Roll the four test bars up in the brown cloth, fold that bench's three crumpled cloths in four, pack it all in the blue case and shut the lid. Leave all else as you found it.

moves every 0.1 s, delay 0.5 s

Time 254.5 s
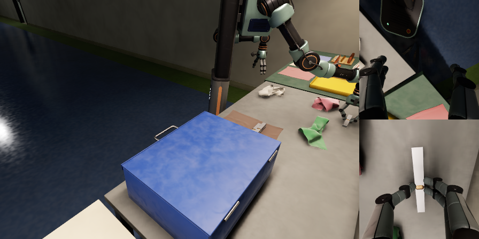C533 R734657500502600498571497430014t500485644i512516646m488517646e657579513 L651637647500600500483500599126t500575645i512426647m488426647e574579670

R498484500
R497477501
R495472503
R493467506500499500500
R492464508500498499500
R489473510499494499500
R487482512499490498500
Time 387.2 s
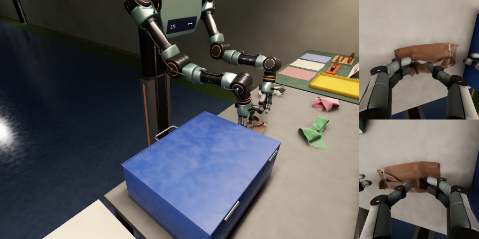C533 R579640456529594517439531427029t500477645i512523646m488523646e498579494 L606639489487594468436467430030t500524645i512476646m488477647e558581565

R500508502499500502500 L498508500503500499500
R500507502499500502500 L498507500503500499500
R500507502499500503500 L498507500503500499500
R499506501 L499507500502500499500
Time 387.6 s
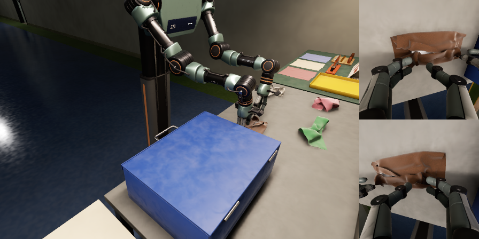C533 R579643460521596520438529427029t500476645i512523646m488522646e501577493 L601642491482595475437469429029t500523646i512478646m488477646e557580564

R499503501499500501500 L499504500
R499501501
hold
hold
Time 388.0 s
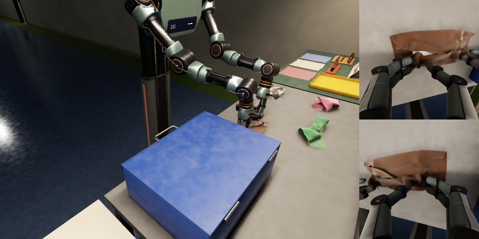C533 R579647461517597519436525427029t500476645i512523646m488523646e503575492 L601645491483596479437473427029t500524646i512478646m488477646e558579562

hold
Rt500503500i500498500m500497500 Lt500496500i500503500m500503500
Rt500505500i500496500m500495500 Lt500495500i500505500m500505500
Lt500495500
